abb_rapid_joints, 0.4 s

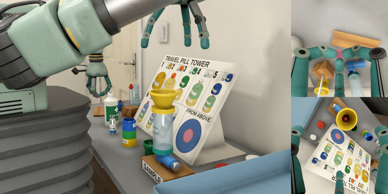R joints 119 42 -82 108 -112 138 110, 401 -200 324, 0 0 -100, 0 100 0, 142, tips 0 -82 147, 71 41 147, -71 41 147. L joints 116 60 -124 109 -108 89 125, 451 352 85, 1 0 -100, -28 96 0, 12, tips 0 14 133, 12 -7 132, -12 -7 132. Torso joints 333. Base. Camera -51 -686 340, 57 79 -22, 81 -59 0
T_ROB_R: MoveAbsJ [119.2,42.1,-82.4,107.9,-112.3,138.0,109.5], vmax, fine, tool0;
T_ROB_R: g_MoveTo 142.1;
T_ROB_R: Set_thumb [0.0,-81.8,146.7];
T_ROB_R: Set_index [70.7,40.8,146.7];
T_ROB_R: Set_middle [-70.7,40.8,146.7];
T_ROB_L: MoveAbsJ [115.7,59.9,-124.0,109.4,-108.3,89.1,125.0], vmax, fine, tool0;
T_ROB_L: g_MoveTo 12.2;
T_ROB_L: Set_thumb [0.0,14.3,132.6];
T_ROB_L: Set_index [12.5,-7.2,132.4];
T_ROB_L: Set_middle [-11.8,-6.6,132.4];
Set_torso [332.8];
Set_base [0.0,0.0,0.0];

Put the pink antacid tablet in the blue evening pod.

T_ROB_R: MoveAbsJ [119.2,42.1,-82.5,107.9,-112.4,138.0,109.5], vmax, fine, tool0;
T_ROB_L: MoveAbsJ [120.9,52.5,-116.8,122.1,-104.2,94.4,129.9], vmax, fine, tool0;
T_ROB_L: g_MoveTo 0.0;
T_ROB_L: Set_thumb [0.0,12.5,131.3];
T_ROB_L: Set_index [9.6,-5.9,130.3];
T_ROB_L: Set_middle [-9.1,-5.1,130.4];
Set_base [0.0,-0.1,0.0];
